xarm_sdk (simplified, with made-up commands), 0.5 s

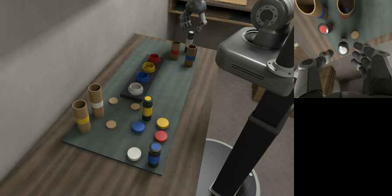R 505 -266 175, 0 0 -100, 100 -7 0, 58, tips 0 -42 176, 30 39 178, 0 40 178, -30 40 178. Base. Camera -108 875 720, 47 -58 -67, -75 -67 5
arm.set_servo_cartesian([504.9, -266.1, 174.6, -179.8, -0.1, 86.0])
arm.set_gripper_position(324)
arm.move_thumb(0.0, -41.7, 175.8)
arm.move_index(30.3, 39.5, 177.7)
arm.move_middle(0.0, 39.7, 178.0)
arm.move_ring(-30.3, 39.5, 177.7)
base.move(0.0, 0.0, 0.0)

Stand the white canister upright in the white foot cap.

arm.set_servo_cartesian([505.2, -265.3, 140.1, -180.1, 0.0, 86.0])
arm.set_gripper_position(226)
arm.move_thumb(0.0, -29.7, 175.9)
arm.move_index(30.3, 28.5, 177.7)
arm.move_middle(0.0, 27.7, 178.0)
arm.move_ring(-30.3, 28.5, 177.7)
